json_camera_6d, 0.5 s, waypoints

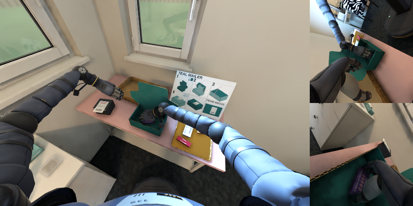R -50 138 792, -1 47 88, -100 1 -1, 86, tips 15 -2 125, 21 99 126, 4 100 125, -13 95 121, -28 96 107. L -267 -49 689, 19 24 95, -85 -44 28, 76, tips 15 -2 124, 21 -92 126, 4 -92 125, -12 -93 122, -27 -94 107. Base. Head 2 48. Camera 1461, 0 -67 -74
{"right": {"position": [-0.050, 0.138, 0.792], "rotation": [0.018, 0.882, -0.472, -1.000, 0.012, -0.014], "gripper": 0.086, "thumb": [0.015, -0.002, 0.125], "index": [0.021, 0.099, 0.126], "middle": [0.004, 0.100, 0.125], "ring": [-0.013, 0.095, 0.121], "little": [-0.028, 0.096, 0.107]}, "left": {"position": [-0.267, -0.049, 0.689], "rotation": [-0.485, 0.866, -0.121, -0.855, -0.439, 0.277], "gripper": 0.076, "thumb": [0.015, -0.002, 0.124], "index": [0.021, -0.092, 0.126], "middle": [0.004, -0.092, 0.125], "ring": [-0.012, -0.093, 0.122], "little": [-0.027, -0.094, 0.107]}, "base": [0.000, 0.000, 0.000], "head": [0.034, 0.838]}

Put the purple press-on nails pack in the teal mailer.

{"right": {"position": [-0.049, 0.132, 0.779], "rotation": [-0.164, 0.871, -0.463, -0.986, -0.126, 0.111], "gripper": 0.070, "thumb": [0.015, 0.011, 0.126], "index": [0.020, 0.088, 0.127], "middle": [0.004, 0.097, 0.125], "ring": [-0.013, 0.094, 0.121], "little": [-0.028, 0.096, 0.107]}, "left": {"position": [-0.267, -0.049, 0.689], "rotation": [-0.485, 0.866, -0.121, -0.855, -0.439, 0.277], "gripper": 0.076, "thumb": [0.015, -0.002, 0.124], "index": [0.021, -0.093, 0.125], "middle": [0.004, -0.092, 0.125], "ring": [-0.012, -0.093, 0.122], "little": [-0.027, -0.094, 0.107]}, "base": [0.000, 0.000, 0.000], "head": [0.036, 0.837]}
